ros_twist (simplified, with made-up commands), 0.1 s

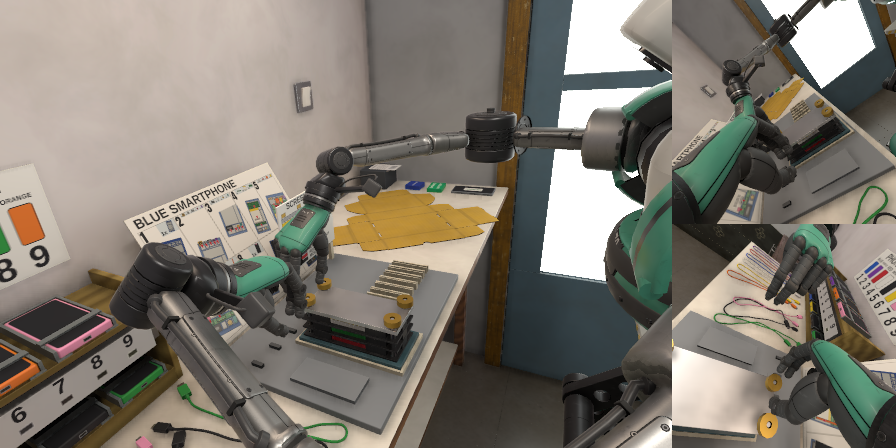R 565 60 128, 1 0 -100, 25 97 0, 35, tips 15 21 124, 24 71 125, 6 72 125, -10 40 65, -22 39 60. L 505 201 166, 0 -35 -94, 1 94 -35, 17, tips 15 -31 125, 23 -63 125, 6 -63 125, -10 -41 66, -21 -39 59. Base. Camera 198 558 494, 47 -79 -38, -87 -48 -9

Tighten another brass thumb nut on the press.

right_twist: {linear: {x: 0.004, y: -0.036, z: 0.004}, angular: {x: 0.01, y: -0.01, z: 0.72}}
right_gripper: {position: 0.036}
right_thumb: {thumb_x: 0.000, thumb_y: 0.000, thumb_z: 0.000}
right_index: {index_x: 0.000, index_y: 0.000, index_z: 0.000}
right_middle: {middle_x: 0.000, middle_y: 0.000, middle_z: 0.000}
right_ring: {ring_x: 0.000, ring_y: 0.000, ring_z: 0.000}
right_little: {little_x: 0.000, little_y: 0.000, little_z: 0.000}
left_twist: {linear: {x: 0.000, y: 0.000, z: 0.000}, angular: {x: 0.00, y: 0.00, z: 0.00}}
left_gripper: {position: 0.017}
left_thumb: {thumb_x: 0.000, thumb_y: 0.000, thumb_z: 0.000}
left_index: {index_x: 0.000, index_y: 0.000, index_z: 0.000}
left_middle: {middle_x: 0.000, middle_y: 0.000, middle_z: 0.000}
left_ring: {ring_x: 0.000, ring_y: 0.000, ring_z: 0.000}
left_little: {little_x: 0.000, little_y: 0.000, little_z: 0.000}
cmd_vel: {linear: {x: 0.000, y: 0.000}, angular: {z: 0.00}}
